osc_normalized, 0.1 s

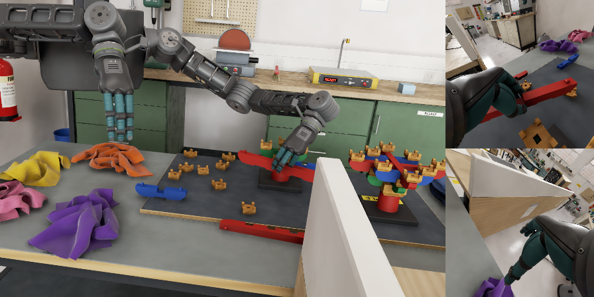R 636 5 305, 0 0 -100, 100 0 0, 96, tips 15 -12 123, 21 106 124, 4 106 125, -13 107 122. L 513 475 123, -26 -26 -93, -69 72 0, 15, tips 15 -30 124, 24 -60 126, 6 -61 126, -10 -40 60. Base. Camera 1426 -105 549, -86 37 -34, 37 93 7

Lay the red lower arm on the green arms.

[0.000, 0.000, 0.000, 0.000, 0.000, 0.000, -1.00, 0.000, 0.000, 0.000, 0.000, 0.000, 0.000, 0.000, 0.000, 0.000, 0.000, 0.000, 0.000, -0.034, 0.023, 0.137, 0.002, -0.002, 0.051, 0.99, 0.000, 0.000, 0.000, 0.000, 0.000, 0.000, 0.000, 0.000, 0.000, 0.000, 0.000, 0.000, 0.000, 0.000, 0.000]
